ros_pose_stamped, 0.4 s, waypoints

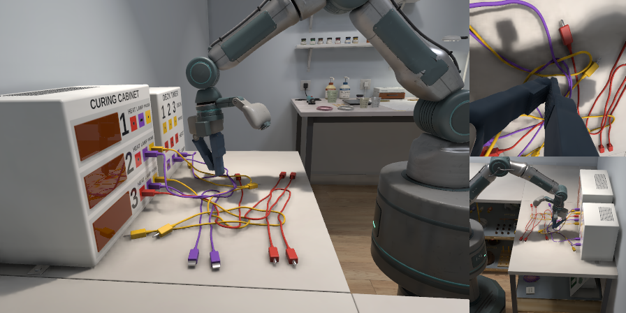R 551 279 50, -13 1 -99, -99 7 13, 0. Base. Camera 164 904 314, 45 -84 -30, -88 -47 -3
pose: {position: {x: 0.5507, y: 0.2788, z: 0.0497}, orientation: {x: 0.680, y: -0.730, z: -0.048, w: 0.041}}
gripper: {position: 0.0000}
base: {forward: 0.0000, left: 0.0000, turn_left: 0.000}

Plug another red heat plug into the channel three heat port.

pose: {position: {x: 0.5559, y: 0.2805, z: 0.0259}, orientation: {x: 0.680, y: -0.731, z: -0.048, w: 0.041}}
